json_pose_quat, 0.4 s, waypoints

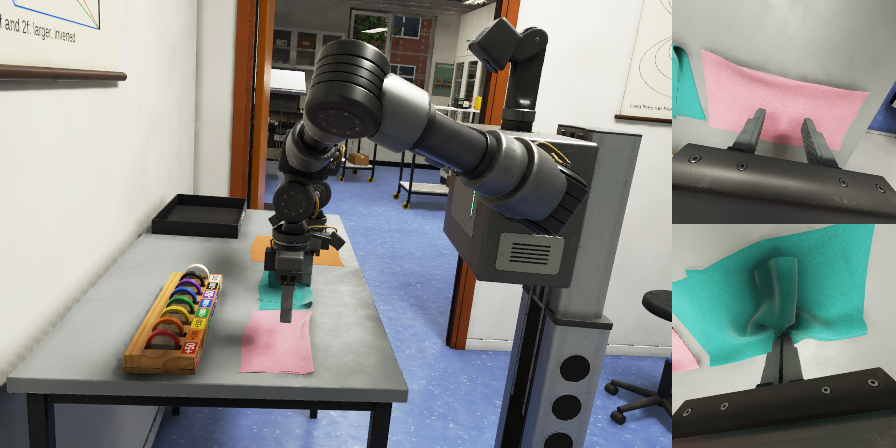R 454 -71 27, 0 0 -100, 6 -100 0, 2. L 476 193 61, 0 0 -100, -7 100 0, 48. Base. Camera 406 1113 464, -1 -97 -25, -100 -1 9
{"right": {"position": [0.454, -0.071, 0.027], "rotation": [0.001, -1.000, -0.030, 0.000], "gripper": 0.002}, "left": {"position": [0.476, 0.193, 0.061], "rotation": [0.001, -0.035, 0.999, -0.002], "gripper": 0.048}, "base": [0.000, 0.000, 0.000]}

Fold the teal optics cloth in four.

{"right": {"position": [0.451, -0.072, 0.018], "rotation": [-0.003, -1.000, -0.030, -0.002], "gripper": 0.000}, "left": {"position": [0.475, 0.193, 0.061]}}
